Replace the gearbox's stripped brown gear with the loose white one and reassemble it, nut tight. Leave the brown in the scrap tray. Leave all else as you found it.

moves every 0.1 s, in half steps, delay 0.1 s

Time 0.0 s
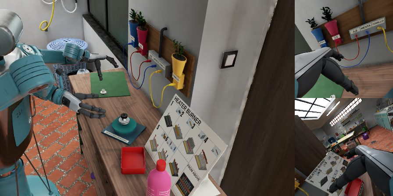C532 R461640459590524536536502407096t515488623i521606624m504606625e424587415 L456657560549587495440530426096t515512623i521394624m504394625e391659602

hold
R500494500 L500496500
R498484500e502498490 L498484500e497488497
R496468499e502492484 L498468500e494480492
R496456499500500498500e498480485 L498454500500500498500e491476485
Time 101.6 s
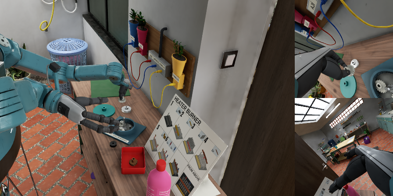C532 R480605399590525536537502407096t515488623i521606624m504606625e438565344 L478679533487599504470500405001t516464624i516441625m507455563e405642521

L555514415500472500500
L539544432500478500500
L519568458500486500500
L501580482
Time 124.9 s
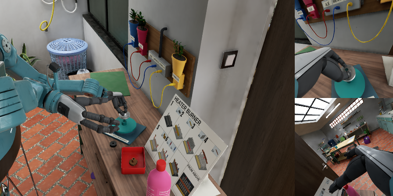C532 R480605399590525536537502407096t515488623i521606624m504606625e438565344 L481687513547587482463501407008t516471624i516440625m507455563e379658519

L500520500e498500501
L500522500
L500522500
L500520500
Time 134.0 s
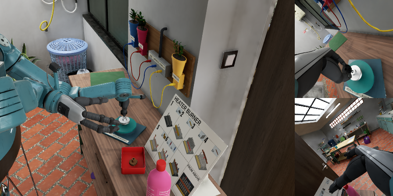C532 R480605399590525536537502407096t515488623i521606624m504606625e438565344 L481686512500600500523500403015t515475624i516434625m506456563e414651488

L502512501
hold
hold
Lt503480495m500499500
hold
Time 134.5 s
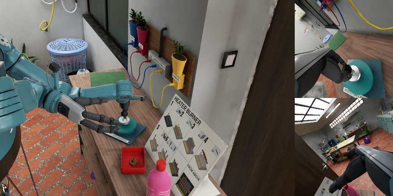C532 R480605399590525536537502407096t515488623i521606624m504606625e438565344 L481688513500600500523500403015t515475624i516434625m506456563e414651488

hold
hold
L499502502
L499506502
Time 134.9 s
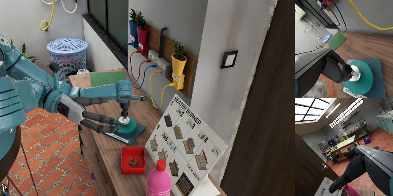C532 R480605399590525536537502407096t515488623i521606624m504606625e438565344 L481688513500600500523500403015t516475624i516434625m506455563e414651488

L500508500
L500510500
L500510500
L500510500
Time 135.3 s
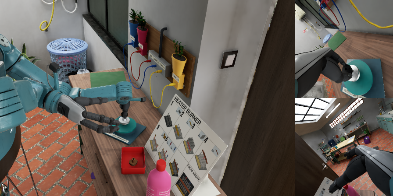C532 R480605399590525536537502407096t515488623i521606624m504606625e438565344 L481690513500600500523500403015t516475624i516434625m506455563e414651488

L500508500
hold
hold
L501502502500526500500
L501502502500556500500t503479494i502520493
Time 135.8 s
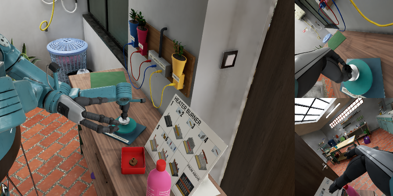C532 R480605399590525536537502407096t515488623i521606624m504606625e438565344 L481691513500600500523500403015t516475624i516434625m506455563e414651488

L501502502500580500500
L501502502500594500500e428532564
L501502502500602500500
L502502501500604500500
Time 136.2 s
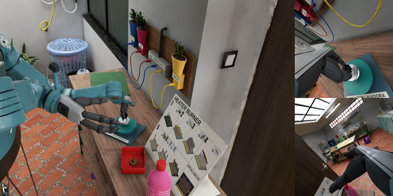C532 R480605399590525536537502407096t515488623i521606624m504606625e438565344 L481691513500600500472500404015t517475624i515435625m506455563e403658496

L502502501501602498500
L502502501501602498500
L502502501500604500500
L500502500500604500500
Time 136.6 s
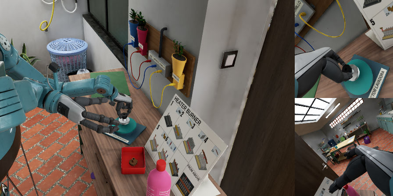C532 R480605399590525536537502407096t515488623i521606624m504606625e438565344 L481691513500600500415500447015t518475624i515435625m506455563e390658512

L501502498498602499500t499479494
L501502498498602499500
L500502500498602499500
L500502500500602500500
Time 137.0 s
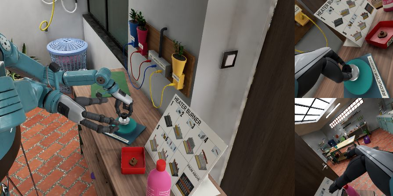C532 R480605399590525536537502407096t515488623i521606624m504606625e438565344 L481691512499600500404499527015t517475624i515434625m506455563e389647528

L500502500500602500500
L500504500498602499500
L500504500498602499500
L500504500500600500500
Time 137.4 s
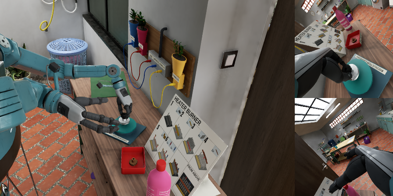C532 R480605399590525536537502407096t515488623i521606624m504606625e438565344 L481691512500600500446500584015t517475624i515434625m506455563e404639525

L500504500500584500500
L500504500500566500500
L498502499502548501500
L498502499502526501500
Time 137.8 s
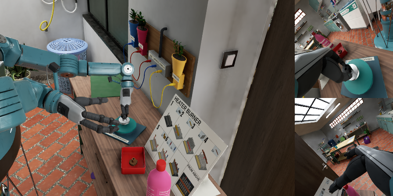C532 R480605399590525536537502407096t515488623i521606624m504606625e438565344 L481691512500600499494501600015t517475624i515434625m506455563e418630518

Lt498479494
hold
hold
L501502498499498502500t499483495i503517495
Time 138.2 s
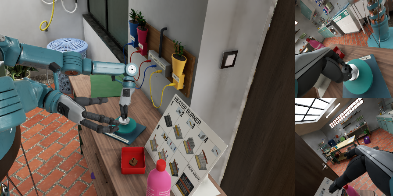C532 R480605399590525536537502407096t515488623i521606624m504606625e438565344 L481691512500600500505500600015t516475624i515434625m506455563e423626514

L502502499499494502500t500494499i501507499
L502504499500484500500t501500500i500499500
L500504500502470501500t501501500
L500504500502444501500t500501500i500498500
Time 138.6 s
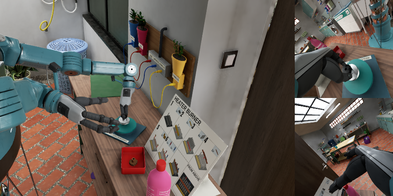C532 R480605399590525536537502407096t515488623i521606624m504606625e438565344 L481691512500600499500501600017t517476624i515433625m506455563e421627516

L500502500500422500500t500502500i500498500
L499500502498408499500t500504500i500494500m500500501
L499498502498398499500t500507500i500492500m500501505
L500498500498392499500t499505500i500494500m500502507
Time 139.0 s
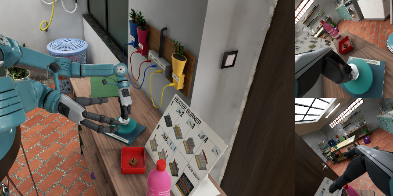C532 R480605399590525536537502407096t515488623i521606624m504606625e438565344 L482691512500600501452499588022t516479624i515430625m506455563e404639525

L498498499499394498500t499502500m500501507
L498498499501394498500m500500506
L501498498498392499500
L502500499498390499500e491552448
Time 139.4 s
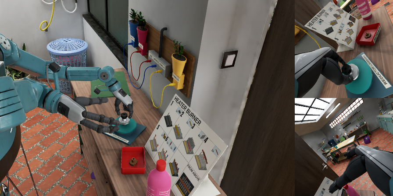C532 R480605399590525536537502407096t515488623i521606624m504606625e438565344 L481691513500600501405499530028t516483624i515424625m506457572e388646529

L501500502500388500500m500500501
L499500502500386500500
L499500502500388500500t500499500
L498500499501388502500
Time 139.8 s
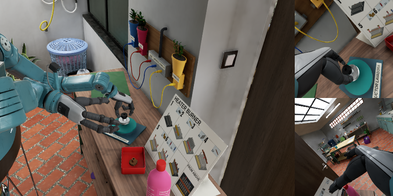C532 R480605399590525536537502407096t515488623i521606624m504606625e438565344 L481691513500600499412500453028t516483624i515424625m506457574e389656516

L498500499501388502500
L499500498501394502500
L499500498501408502500
L499500496501432502500
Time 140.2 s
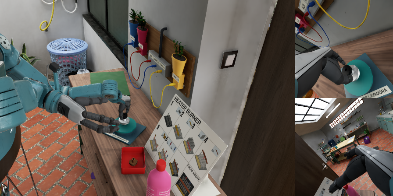C532 R480605399590525536537502407096t515488623i521606624m504606625e438565344 L481691513501600500471500404027t516482624i515424625m506457574e402658498

L499500498501466502500
L499500498499490502500
hold
hold
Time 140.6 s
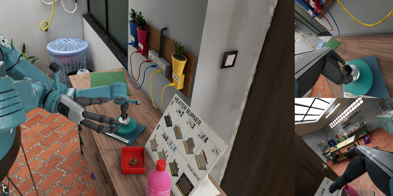C532 R480605399590525536537502407096t515488623i521606624m504606625e438565344 L481691513500600500502500400027t516482624i515424625m506457574e409654492

Lt499498500i500502500
Lt499495500i500505500
Li500505500
Lt500495500i500505500
Lt500496500i500505500
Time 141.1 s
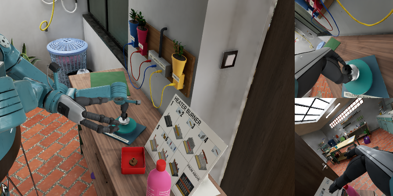C532 R480605399590525536537502407096t515488623i521606624m504606625e438565344 L481691513500600500502500400022t515479624i515427625m506457574e409654492

Lt500496500i500505500
Lt500501500i500505500
Lt500497499i500503499
Lt501489497i501510497m500500498
Lt502481495i502516495m500500497
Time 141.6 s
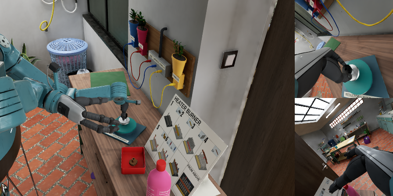C532 R480605399590525536537502407096t515488623i521606624m504606625e438565344 L481691513500600500502500400017t515476624i515432625m506457574e409654492

L500500500500502500500t502478494i503519494m500500497
L500500500500524500500m500500497e482508522
L501500502500552500500i503519494m500500497
L501500502500578500500m500500497
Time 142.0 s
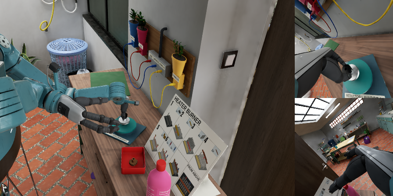C532 R480605399590525536537502407096t515488623i521606624m504606625e438565344 L481691513500600500490500400014t515474624i516433625m506457570e408655493

L502500501500596500500m500500497
L502500501500606500500
L502500501500608500500m500500497e437490589
L502500501499608498500
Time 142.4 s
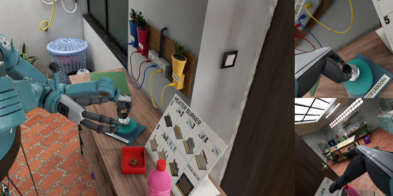C532 R480605399590525536537502407096t515488623i521606624m504606625e438565344 L481691513499600501430500429014t515474624i516433625m506456566e395659506

L502500501498608499500
L502500499498608499500m500499498
L501500498498608499500
L501500498498608499500
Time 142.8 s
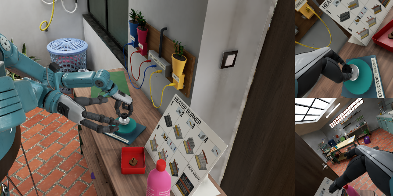C532 R480605399590525536537502407096t515488623i521606624m504606625e438565344 L481691512499600501400499499015t515474624i516433625m506456564e387652524

L500500500498606499500
L500500500498606499500
L501500498498606499500
L501500498498608499500
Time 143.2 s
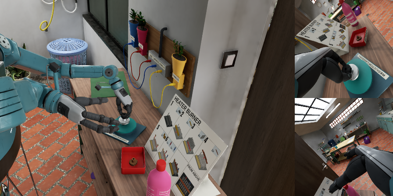C532 R480605399590525536537502407096t515488623i521606624m504606625e438565344 L481691512499600500427499568015t515474624i516433625m506455563e393642530

L501500498500606500500
L499500498500590500500
L499500498500574500500
L499500498500552500500
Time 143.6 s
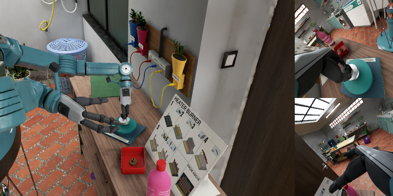C532 R480605399590525536537502407096t515488623i521606624m504606625e438565344 L481691512500600499487501599015t515474624i516433625m506455563e413633522

L499500498502528501500
hold
hold
hold
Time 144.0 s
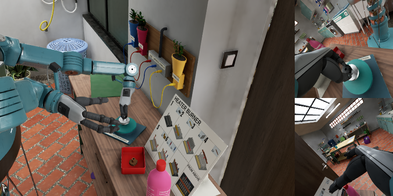C532 R480605399590525536537502407096t515488623i521606624m504606625e438565344 L481691512500600499505501600015t515475624i516434625m506455563e422625515

L500500500500500500500
hold
hold
hold
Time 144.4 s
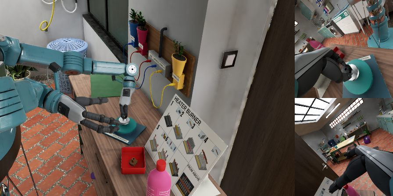C532 R480605399590525536537502407096t515488623i521606624m504606625e438565344 L481691512500600499505501600015t515474624i516434625m506455563e423625514

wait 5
L500500500500498500500t501489498i501510498
L501500498500494500500t500501500i500501500
L501500498500482500500i500499500
L500500500500468500500t500501500i500498500
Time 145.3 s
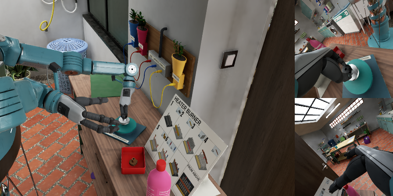C532 R480605399590525536537502407096t515488623i521606624m504606625e438565344 L481691512500600500502500600017t515477625i516433625m506455563e420628517

L499502502500444500500t500501500i500498500
L500500500500422500500t501502500i500497500
L499500502500406500500t501506500i500494500m500501504
L499500502500396500500i500494500m500500506
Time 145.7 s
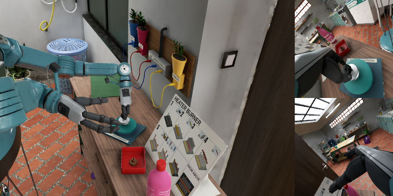C532 R480605399590525536537502407096t515488623i521606624m504606625e438565344 L481691512499600500466499594020t514478624i516430625m506455563e408636524

L500500500499392498500m500500506
L501498498499394498500t500501500m500500506e430540507
L501498498499394498500m500501505
L502500499498392499500e471550461
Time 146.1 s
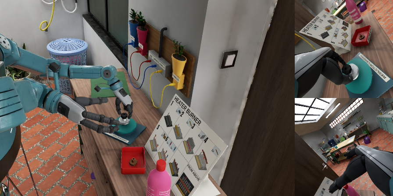C532 R480605399590525536537502407096t515488623i521606624m504606625e438565344 L481691513500600501411499546028t515483624i516425625m506456570e390644530

L502498501498390499500m500500502
L499500502500388500500
L499500502502388501500
L500500500502388501500
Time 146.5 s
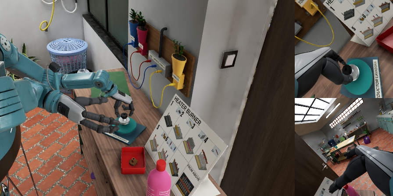C532 R480605399590525536537502407096t515488623i521606624m504606625e438565344 L481691513500600499405500470027t515483624i516424625m506457574e387654520

L500500500500388500500
L500502500500388500500
L499502498501396502500e576482425
L499500496501408504500
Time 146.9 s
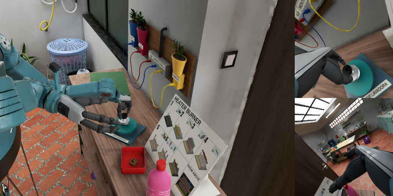C532 R480605399590525536537502407096t515488623i521606624m504606625e438565344 L481691513502600499456500410027t515483624i516424625m506457574e398659502

L499498496501436502500e555472465
L499500496501470502500
hold
L500500500
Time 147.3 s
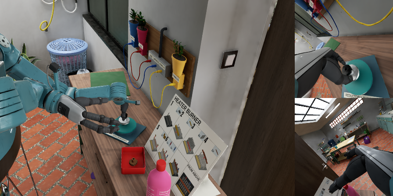C532 R480605399590525536537502407096t515488623i521606624m504606625e438565344 L481691513500600500501500400027t515483624i516424625m506457574e409654494

L500500500500500500500
hold
Lt500497500i499502500
Lt500494500i499505500
Li500505500
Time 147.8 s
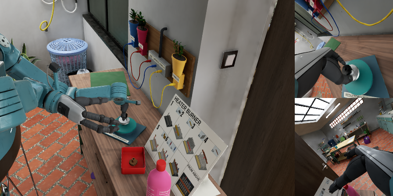C532 R480605399590525536537502407096t515488623i521606624m504606625e438565344 L481691513500600501502501400025t515482625i515425625m506457574e409654493

Lt500495500i500505500
Lt500496500i500505500
Lt500499500i500505500
Lt500501500i500505500
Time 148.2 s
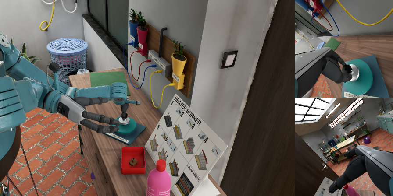C532 R480605399590525536537502407096t515488623i521606624m504606625e438565344 L481691513500600500502500400018t515477625i515432625m506457574e409654493

Lt500496499i500503499
Lt501487497i502510497m500500498
Lt502479495i503517495m500500497
L500500500500504500500t502478494i503519494m500500497
L502500501500526500500i503520494m500500497
L501500502500554500500m500500497
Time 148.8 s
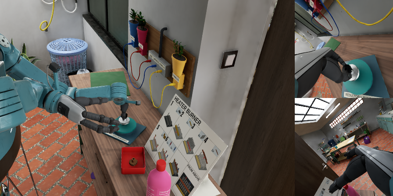C532 R480605399590525536537502407096t515488623i521606624m504606625e438565344 L481691513500600500501500400015t515475624i516434625m506456571e409654494

L501500502498582499500t502479494m500500497
L502500501498598499500m500500497
L502500501500606500500e432502586
L502500499500608500500m500500497
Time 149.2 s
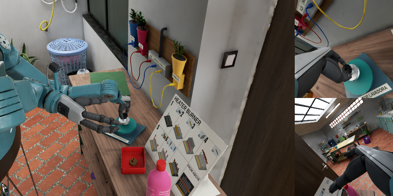C532 R480605399590525536537502407096t515488623i521606624m504606625e438565344 L481691513500600500451500413015t515475624i517434625m507456568e398658504

L502500499500608500500
L502500499498608499500i501519493m500500497
L501500498498606499500
L501500498498606499500
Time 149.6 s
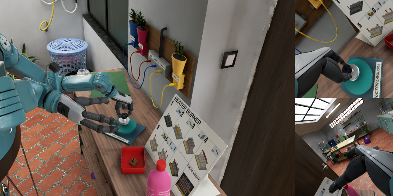C532 R480605399590525536537502407096t515488623i521606624m504606625e438565344 L481691513499600501404500472015t515475624i516434625m507456564e388653521

L500500500498606499500t503479494m500499499
L500500500498606499500
L500500500498606499500
L501500498498608499500
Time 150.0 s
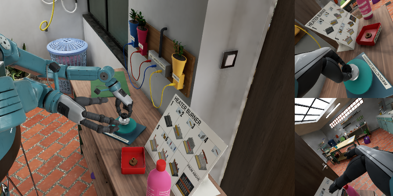C532 R480605399590525536537502407096t515488623i521606624m504606625e438565344 L481691512500600501411499546015t516475624i515434625m507455563e390643531

L499500498500608500500
L499500498500606500500
L499500498500590500500
L499500498500572500500t500479494
